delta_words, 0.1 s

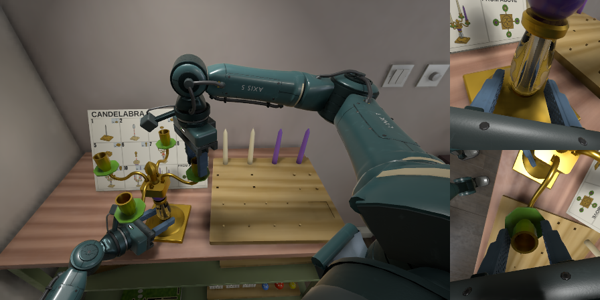R -67 316 356, -2 100 1, -57 -2 82, 42. L -187 527 361, 58 33 75, 79 0 -61, 54. Base. Head -35 37. Camera 571, 0 61 80, 100 0 0

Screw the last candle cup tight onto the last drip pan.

R right 0 tipaway 1 ccw 27 L left 1 down 6 near 1 tipnear 1 close 1 B500500500
